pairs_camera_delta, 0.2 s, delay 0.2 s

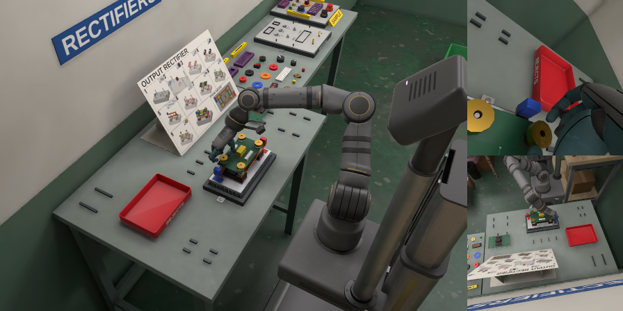R -34 11 1295, 0 70 71, -84 39 -39, 20, tips 14 17 91, 14 62 92, 6 37 60. Base. Camera 1032, 0 -71 -71

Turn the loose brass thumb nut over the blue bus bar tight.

position x=+0 y=+3 z=+0 rotation rx=+0.6 ry=-38.8 rz=-38.9 grip=+1 thumb thumb_x=+0 thumb_y=+0 thumb_z=+0 index index_x=+0 index_y=+0 index_z=+0 middle middle_x=+0 middle_y=+0 middle_z=+2 | base forward=+0 left=+0 turn_left=+0.0
